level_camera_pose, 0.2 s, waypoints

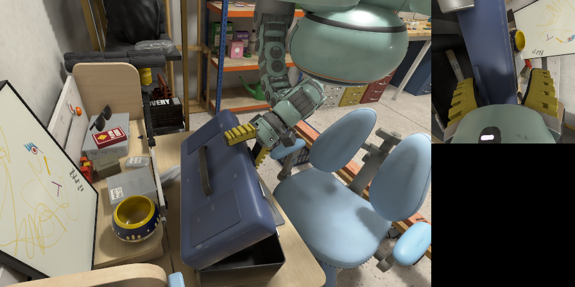R 78 366 416, -72 61 -32, -62 -78 -7, 74. Camera 649, 4 63 78, 100 -6 0
R520592354428561468438422493074

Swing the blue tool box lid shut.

R528598354430560461437423494077
